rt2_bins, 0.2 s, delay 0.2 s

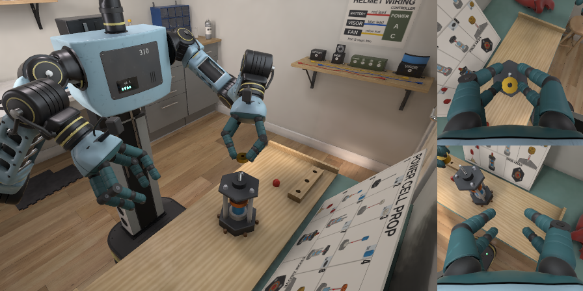R 481 -256 229, 59 32 -74, 48 -88 0, 45, tips 19 -31 131, 19 30 131, -19 30 131, -19 -30 131. L 558 -35 224, 30 -63 -72, -91 -42 0, 21, tips 19 19 131, 19 -19 131, -19 -21 132, -19 20 132. Base. Camera 814 -416 553, -54 63 -56, 76 65 -1

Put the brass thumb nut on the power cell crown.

0 128 128 128 128 128 128 153 128 128 128 128 128 128 128 128 128 128 128 128 131 121 127 128 128 128 207 128 128 128 128 128 128 128 129 128 128 128 128 128 128 128
